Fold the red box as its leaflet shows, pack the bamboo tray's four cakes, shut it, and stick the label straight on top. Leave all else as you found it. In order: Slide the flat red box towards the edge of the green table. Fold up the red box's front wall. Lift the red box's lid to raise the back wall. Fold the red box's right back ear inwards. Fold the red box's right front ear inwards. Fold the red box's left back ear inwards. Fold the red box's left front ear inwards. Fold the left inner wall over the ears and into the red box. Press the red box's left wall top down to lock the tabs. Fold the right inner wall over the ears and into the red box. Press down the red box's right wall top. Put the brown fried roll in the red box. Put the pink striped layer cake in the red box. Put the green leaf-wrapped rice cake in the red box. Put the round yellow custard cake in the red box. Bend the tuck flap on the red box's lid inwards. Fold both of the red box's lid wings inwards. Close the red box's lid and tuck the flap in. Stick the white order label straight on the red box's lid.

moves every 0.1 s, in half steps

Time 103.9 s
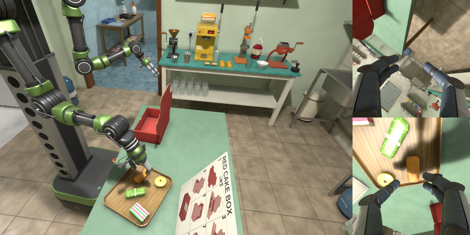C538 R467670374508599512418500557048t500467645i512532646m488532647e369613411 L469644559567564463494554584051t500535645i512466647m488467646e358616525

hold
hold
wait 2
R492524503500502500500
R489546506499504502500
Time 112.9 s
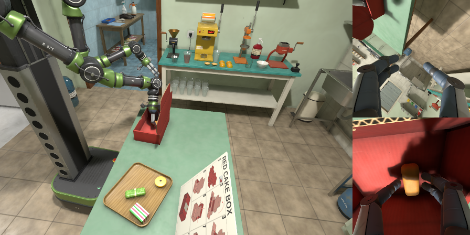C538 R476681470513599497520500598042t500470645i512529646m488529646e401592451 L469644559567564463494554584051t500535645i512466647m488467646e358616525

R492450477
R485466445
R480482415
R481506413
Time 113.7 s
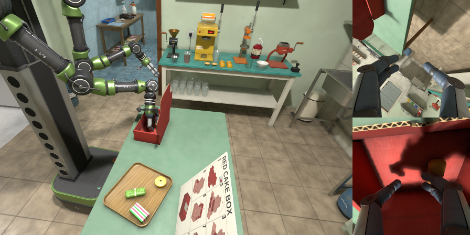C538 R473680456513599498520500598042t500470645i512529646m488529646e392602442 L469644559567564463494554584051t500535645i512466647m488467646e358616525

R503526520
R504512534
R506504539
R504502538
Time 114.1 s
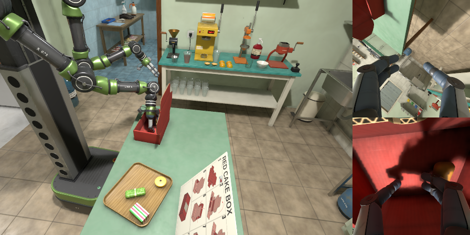C538 R474683460514599498520499598042t500470645i512528646m488529646e395599445 L469644559567564463494554584051t500535645i512466647m488467646e358616525

R504500532
R503498520i500501501
R501492509
R497468497
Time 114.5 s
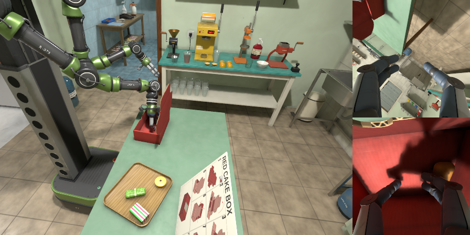C538 R474683464513599498520500598042t500470645i512529647m488529646e398596447 L469645559567564463494554584051t500535645i512466647m488467646e358616525

R496440490i500501500
R494404487
R494386487
R495406491
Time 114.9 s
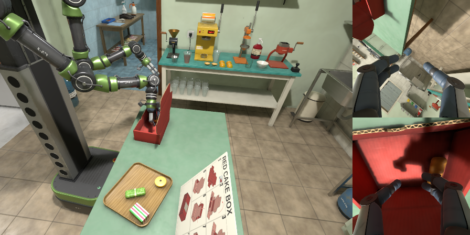C538 R474672463514599498520500598042t500470645i512530647m488529646e393600445 L469644559567564463494554584051t500535645i512466647m488467646e358616525

R496440494i500499500
hold
hold
hold
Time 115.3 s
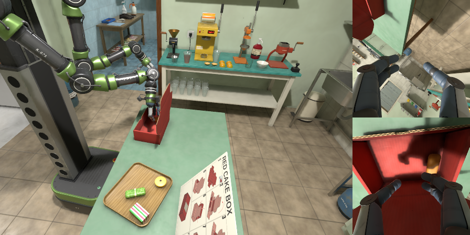C538 R474665462513599497520500598042t500470645i512529647m488529646e392601444 L469644559567564463494554584051t500535645i512466647m488467646e358616525

hold
R492488456506510481500t500497500i500503500m500503500
R485478414510520463500
R474470377517538453500
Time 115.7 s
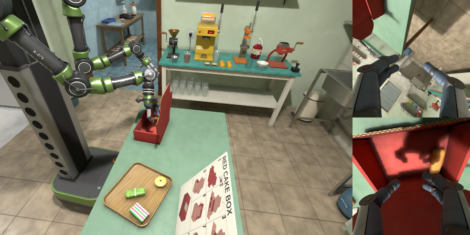C538 R474663455523597499526495597046t500468645i512531647m488531646e388605440 L470645559567564463494554584051t500535645i512466647m488467646e358616525

R465466366522550451500
R461472366527566455500
R461482372533576460500
R462494379539584466500
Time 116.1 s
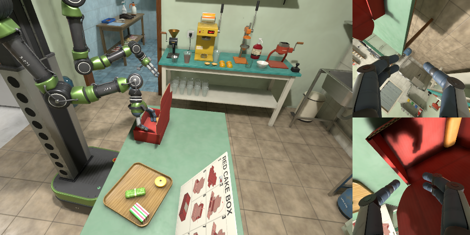C538 R469659435546589501552472581047t500467645i512532647m488532646e371613429 L469644559567564463494554584051t500535645i512466647m488467646e358616525

R464500385542590470500
R467506390545594475500
R470510391545596479500
R477512392545598484500
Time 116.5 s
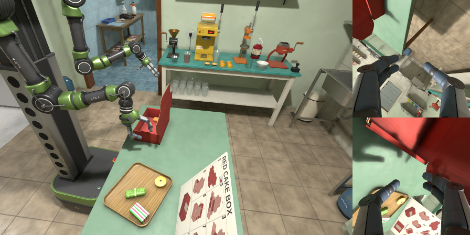C538 R465660418557582496577449539047t500467645i512532647m488532646e361616423 L469644559567564463494554584051t500535645i512466647m488467646e358616525

R485512391544598487500
R491514389542600491500
R495514388542600493500
R498514385542600497500
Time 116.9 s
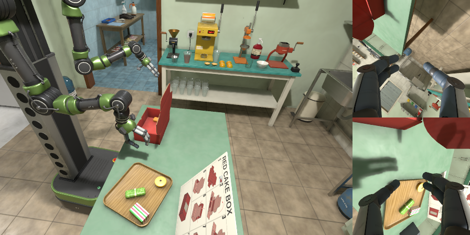C538 R464662401556581485580442484047t500467645i512532647m488532646e361616420 L469644559567564463494554584051t500535645i512466647m488467646e358616525

R500512386541598499500
R504510383542598502500
R504510383543596504500
R506508382543596504500
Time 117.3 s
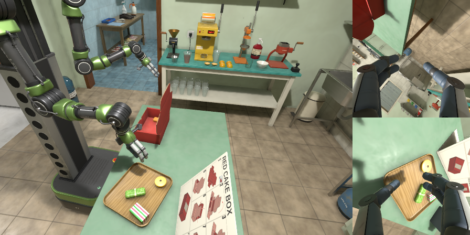C538 R464664383545586477559452435047t500467645i512532647m488532646e367614414 L469644559567564463494554584051t500535645i512466647m488467646e358616525

R507510380543596506500
R507510380541594506500
R508510378540594503500
R507510380539596500500
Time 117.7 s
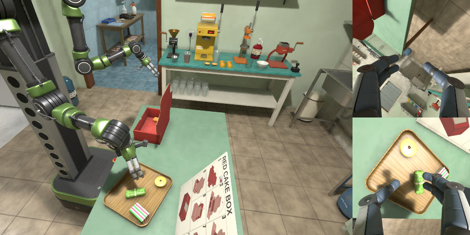C538 R465666365531592478519471406047t500467645i512532647m488532646e375610405 L469644559567564463494554584051t500535645i512466647m488467646e358616525

R507512380536598497500
R506512382532600496500
R507512384529602492500
R507512386528604490500
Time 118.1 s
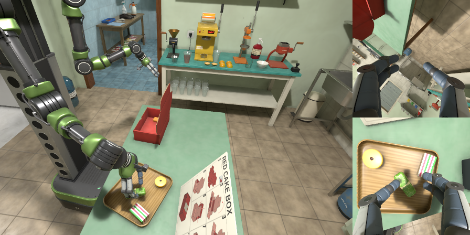C538 R467669347522596480467488406047t500467645i512532647m488532646e380606395 L469644559567564463494554584051t500535645i512466647m488467646e358616525

R506512393526600489500
R503510422519574490500
R501504455
R499502482
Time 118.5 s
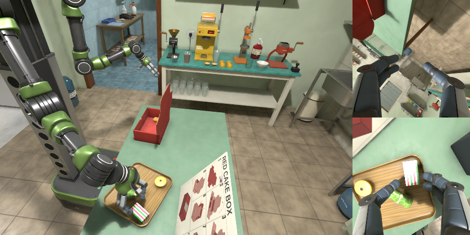C538 R468670335519597483434499425047t500467645i512532647m488532646e382603389 L469644559567564463494554584051t500535645i512466647m488467646e358616525

hold
hold
hold
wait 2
R499498504
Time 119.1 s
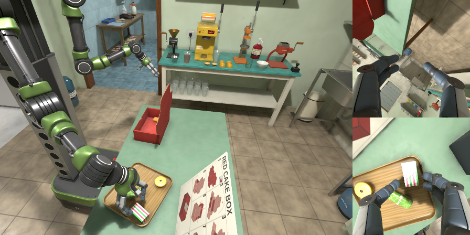C538 R468670335519597482433499426047t500467645i512532647m488532646e382603389 L469644559567564463494554584051t500535645i512466647m488467646e358616525

hold
hold
R499498504
hold
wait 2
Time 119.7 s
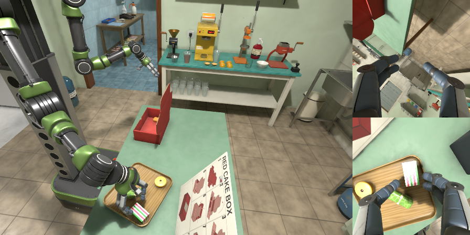C538 R468670335519597482433499425047t500467645i512532647m488532646e381603389 L469644559567564463494554584051t500535645i512466647m488467646e358616525

R496520505501492498500
R494542509501486498500
R495556507501486498500
R496556505
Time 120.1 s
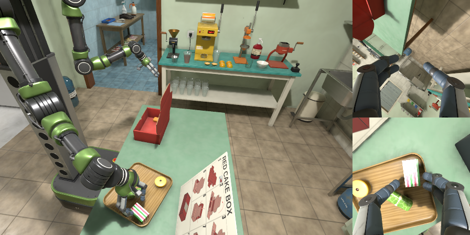C538 R467675336520597484437500422047t500467645i512532647m488532646e382603388 L469644559567564463494554584051t500535645i512466647m488467646e358616525

R497546501
R497536503
R497524501
R499516502
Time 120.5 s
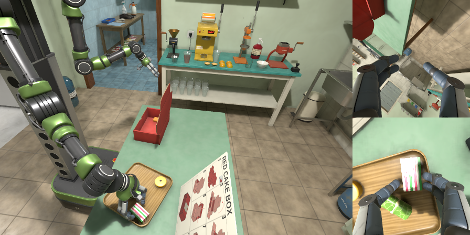C538 R467682336521597484438500421047t500467645i512532647m488532646e384601386 L469644559567564463494554584051t500535645i512466647m488467646e358616525

hold
hold
R497500501
hold
hold
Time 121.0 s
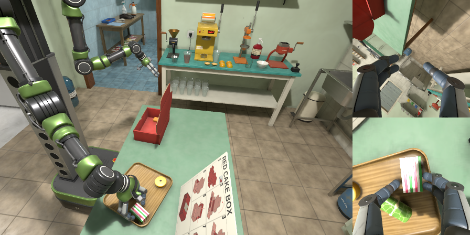C538 R467683336521597484439500421047t500467645i512532647m488532646e384601386 L469644559567564463494554584051t500535645i512466647m488467646e358616525

hold
Rt500504500i500495500m500496500
Rt500505500m500490500
Rt500505500i500494500m500495500
Rt500505500i500494500m500495500
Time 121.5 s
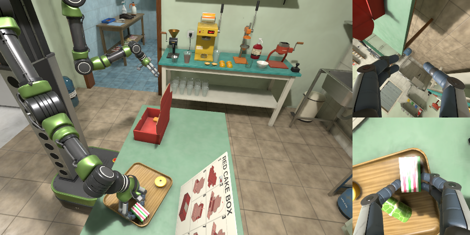C538 R467683336521597484439500421038t500471646i512527647m488526647e384601386 L469644559567564463494554584051t500535645i512466647m488467646e358616525

Rt500501500i500499500m500499500
Rt500502499i500498499m500498499
Rt500504499i500497499m500496499
hold
Rm500497500
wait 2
R499486502
R499472502
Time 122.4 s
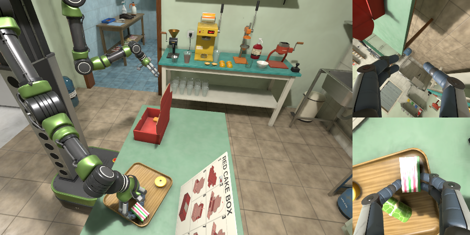C538 R467683336521597484439500421035t500473645i512525647m488525647e384601386 L469644559567564463494554584051t500535645i512466647m488467646e358616525

R499450502
R499430508
R498412542497492497500
R494404584493486495500
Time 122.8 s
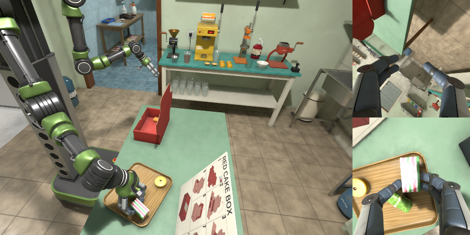C538 R467674337521596484439500421035t500473645i512525647m488524647e381603389 L469644559567564463494554584051t500535645i512466647m488467646e358616525

R491412626492480493500
R485428651493480491500
R483446668494482489500
R480460673494484487500
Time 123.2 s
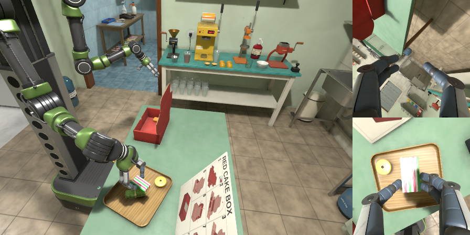C538 R466662357527595482447499415034t500473645i512525647m488524647e371611403 L469644559567564463494554584051t500535645i512466647m488467646e358616525

R480468675496484488500
R479472677497484490500
R481474678499482493500
R482476676500482494500
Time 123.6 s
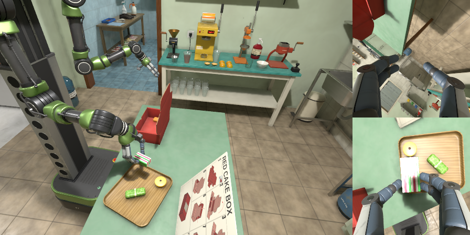C538 R463658384533593483454500411034t500473645i512525647m488524647e359616415 L469644559567564463494554584051t500535645i512466647m488467646e358616525

R485476677503482497500
R490478675504482500500
R499482676506480502500
R508488675509480506500
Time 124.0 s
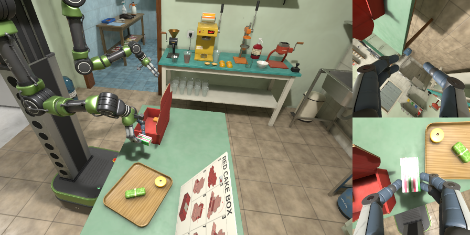C538 R462655411535593487463501407034t500473645i512525647m488524647e352617420 L469644559567564463494554584051t500535645i512466647m488467646e358616525

R522498672508480507500
R534514669508480512500
R548534661504478517500
R553556648501480518500
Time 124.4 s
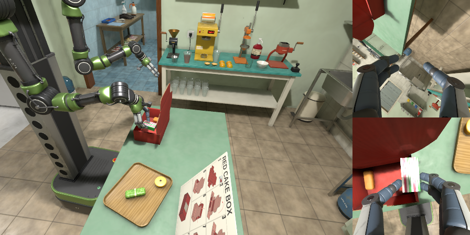C538 R466656437531595493473502404034t500473645i512525647m488524647e359616422 L469644559567564463494554584051t500535645i512466647m488467646e358616525

R541578607499484514500
R525594562
R507600525
R500598504
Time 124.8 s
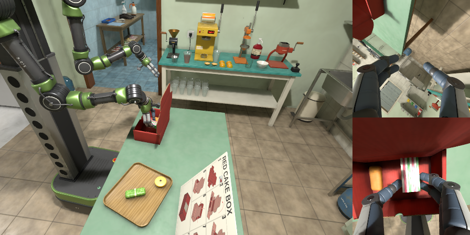C538 R472669451525597494479500402034t500473645i512525647m488524647e368614425 L470645559567564463494554584051t500535645i512466647m488467646e358616525

R498584499
R496568499
R498546499
R498530499
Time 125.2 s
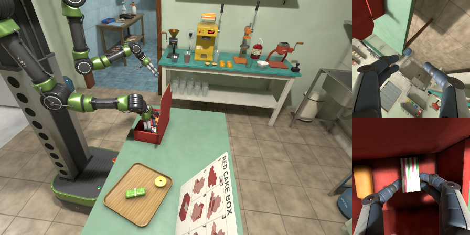C538 R472681451525597495479500402034t500473645i512525647m488524647e369614425 L469644559567564463494554584051t500535645i512466647m488467646e358616525

R498516499
hold
hold
hold
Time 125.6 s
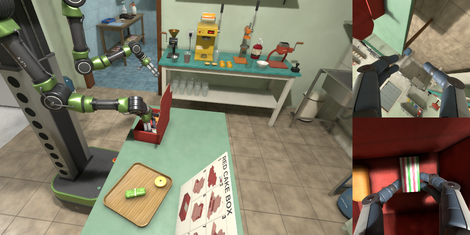C538 R472683451526597495479500402034t500473645i512525647m488524647e369614425 L469644559567564463494554584051t500535645i512466647m488467646e358616525

hold
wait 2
R497500497
hold
hold
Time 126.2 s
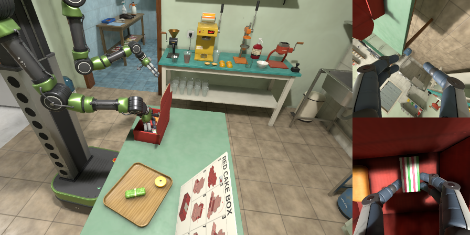C538 R472683451526596495480500402034t500473645i512525647m488524647e369614425 L469644559567564463494554584051t500535645i512466647m488467646e358616525

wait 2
Rt500501500i500499500
Rt500501500i500500501m500500501
Rt500498500i500502500m500502500
Rt500497500i500503500m500503500
Rt500496500i500504500m500504500
Rt500497500i500504500m500504500
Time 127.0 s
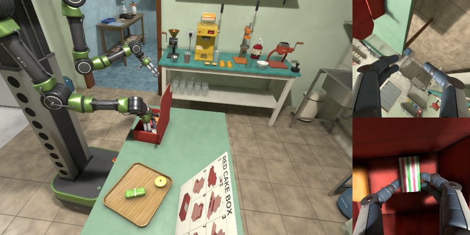C538 R472683451526597495479500402041t500470645i512528647m488528647e369614425 L469644559567564463494554584051t500535645i512466647m488467646e358616525

Rm500504500
hold
hold
hold
R498486499
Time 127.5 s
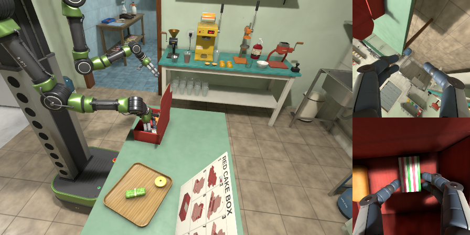C538 R472683451526597495479500402045t500469645i512530647m488531647e369614425 L469644559567564463494554584051t500535645i512466647m488467646e358616525

R498466499
R499452504
R500448511
R505460536
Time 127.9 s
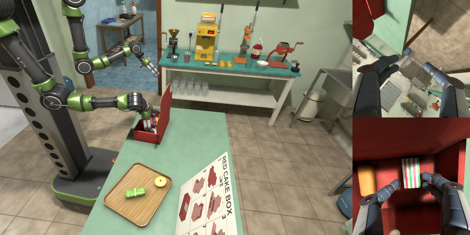C538 R472677451526596495479500402045t500469645i512530647m488531647e369614425 L469644559567564463494554584051t500535645i512466647m488467646e358616525

R515474577
R519494592
R515514581
R509532553
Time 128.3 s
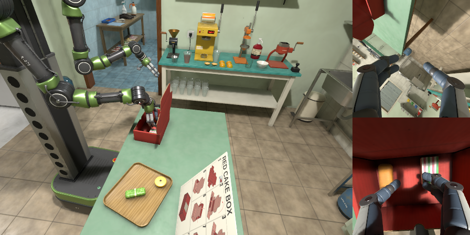C538 R474676464525597494479500402045t500469645i512530647m488531647e373613428 L469644559567564463494554584051t500535645i512466647m488467646e358616525

R503544525
R499544502
R493532484
R492518471
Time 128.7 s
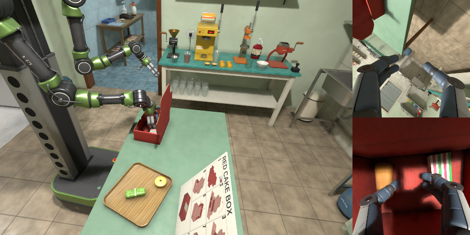C538 R475682465525597495479500402045t500469645i512530647m488531647e375612429 L469644559567564463494554584051t500535645i512466647m488467646e358616525

R490508461
R491502458
R489500463m500500499
R491498473
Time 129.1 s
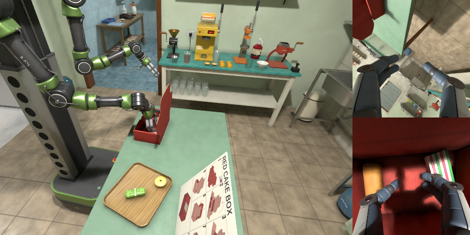C538 R473683459526597495480500402044t500469645i512530647m488530646e372613427 L469644559567564463494554584051t500535645i512466647m488467646e358616525

R496496483i500501500
R498480495
R500456504
R500422511
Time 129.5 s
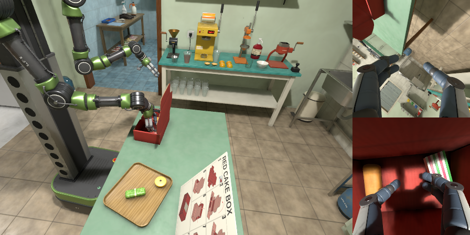C538 R473680458526597495479500402045t500469645i512531647m488530646e371613427 L469644559567564463494554584051t500535645i512466647m488467646e358616525

R500392511m500500501
R499394508
R499424504
hold
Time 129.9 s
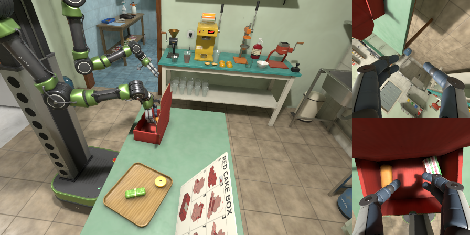C538 R473666459526596495480500402045t500469645i512531647m488531647e371613427 L469644559567564463494554584051t500535645i512466647m488467646e358616525

R498484499
hold
hold
hold
R483484461495516496500t500492500i500508500m500508500
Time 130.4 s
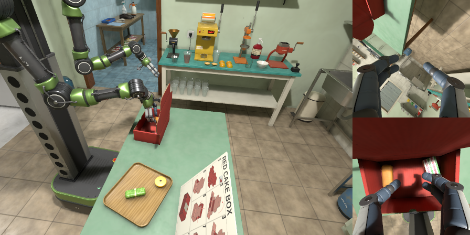C538 R473664459526597495479500402045t500469645i512531647m488531647e371613427 L469644559567564463494554584051t500535645i512466647m488467646e358616525

R469472421491534494500t500483500i500516500m500516500
R459468382490548494500t500476500i500523500m500523500
R455472364491554494500t500481500i500519500m500519500
R459484354494554498500m500512499
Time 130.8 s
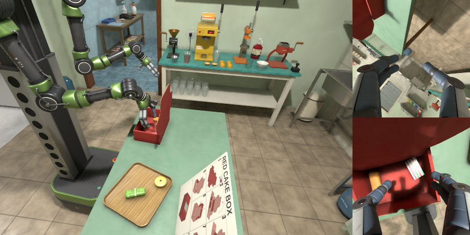C538 R469661445526595486461497408088t500447646i512551647m488551647e362615424 L469644559567564463494554584051t500535645i512466647m488467646e358616525

R463494350499554502500
R470502348502550505500
R474508345506548507500
R476512344508546507500
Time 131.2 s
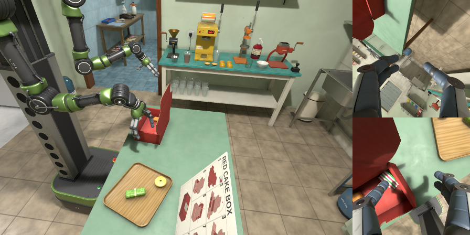C538 R464660422520596480438497422096t500443646i512556647m488556647e356616421 L469644559567564463494554584051t500535645i512466647m488467646e358616525

R481516342509544506500
R486518341509544506500
R490520341509544506500
R495520341507544503500
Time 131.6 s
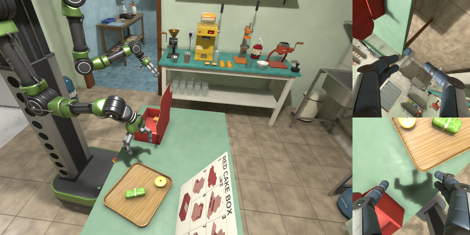C538 R462663398512598482421498439096t500443646i512556647m488556647e358616418 L469644559567564463494554584051t500535645i512466647m488467646e358616525

R498522342507544503500
R503522342507546503500
R502522344507546503500
R503522342506546500500
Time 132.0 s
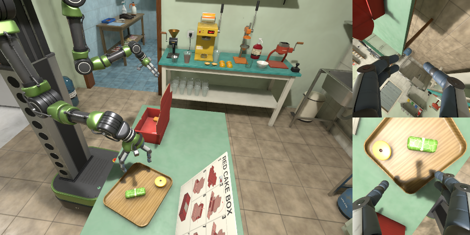C538 R462667374506599484409499459096t500443646i512556647m488556647e364614412 L469644559567564463494554584051t500535645i512466647m488467646e358616525

R502520350506544500500
R500514388504532500500
R498508435503520499500
R498502473
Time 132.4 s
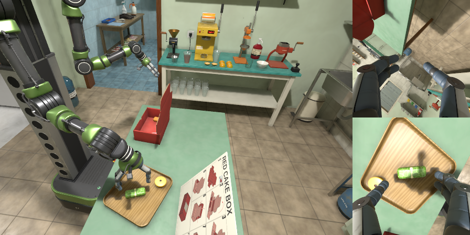C538 R463670355503599487403500477096t500443646i512556647m488556647e371612405 L469644559567564463494554584051t500535645i512466647m488467646e358616525

hold
hold
hold
hold
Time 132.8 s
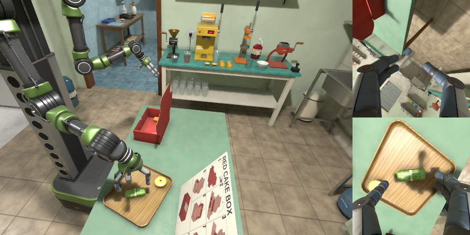C538 R462670354503599487402500479096t500443646i512556647m488556647e371612405 L469644559567564463494554584051t500535645i512466647m488467646e358616525

hold
hold
R499498502
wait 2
R499524502500496500500
R499546502
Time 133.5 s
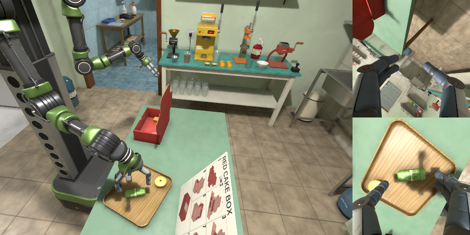C538 R463671354503599487403500478096t500443646i512556647m488556647e371612405 L469644559567564463494554584051t500535645i512466647m488467646e358616525

R499564502498494499500
R499566502
R497556501498498499500
R497544501500500500500
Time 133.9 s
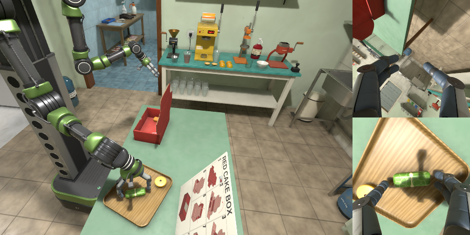C538 R463681354504599486403500476096t500443646i512556647m488556647e372611404 L469644559567564463494554584051t500535645i512466647m488467646e358616525

R497526501
R497514501
hold
hold
